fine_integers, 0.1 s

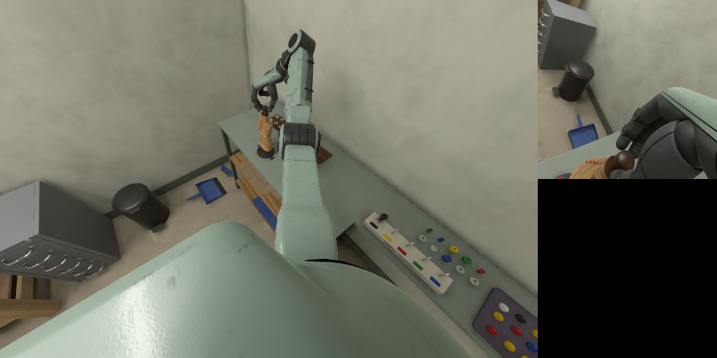R 459 645 279, 0 0 -100, -58 81 0, 25, tips 20 34 149, 30 78 150, 8 78 150, -13 48 79. Base. Head 55 55. Camera 71 59 738, 33 47 -82, 82 -57 0
45857,64472,27921,9564,-29921,-21,2529,1977,3365,14862,3045,7806,14987,791,7800,15023,-1329,4848,7934,0,0,0,9612,9602

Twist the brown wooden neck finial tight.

45857,64476,27928,9544,-29927,-20,1622,1972,3785,14860,3046,7371,14984,791,7200,15023,-1329,4847,7945,0,0,-2,9610,9602
